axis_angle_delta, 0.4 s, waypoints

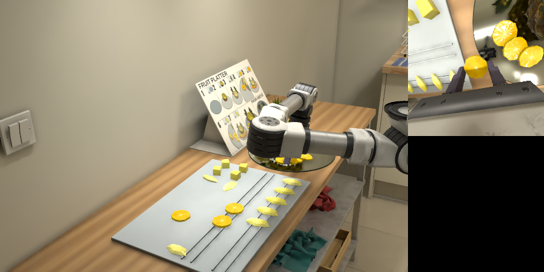R 602 -143 60, 13 11 -99, 1 -99 -11, 51. Base. Camera 128 1129 718, 50 -78 -39, -85 -52 -4

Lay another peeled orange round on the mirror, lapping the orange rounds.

position: -3.3 -12.2 -0.1; rotation: 0.96 -0.15 -0.23 2.0; gripper: 4.9
base: 0.0 0.0 0.0
